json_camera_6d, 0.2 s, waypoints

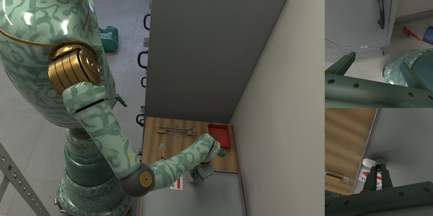R 127 264 1054, -10 64 76, 53 68 -50, 12. L -242 32 1518, 50 61 62, -42 79 -44, 110. Base. Camera 1888, 9 -64 -76
{"right": {"position": [0.127, 0.264, 1.054], "rotation": [0.843, -0.356, 0.403, 0.529, 0.684, -0.503], "gripper": 0.012}, "left": {"position": [-0.242, 0.032, 1.518], "rotation": [0.759, 0.036, -0.650, -0.416, 0.794, -0.443], "gripper": 0.110}, "base": [0.000, 0.000, 0.000]}

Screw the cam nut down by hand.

{"right": {"position": [0.127, 0.264, 1.053], "rotation": [0.989, -0.029, 0.146, 0.115, 0.772, -0.626], "gripper": 0.000}, "left": {"position": [-0.242, 0.032, 1.518], "rotation": [0.760, 0.036, -0.650, -0.416, 0.794, -0.443], "gripper": 0.110}, "base": [0.000, 0.000, 0.000]}
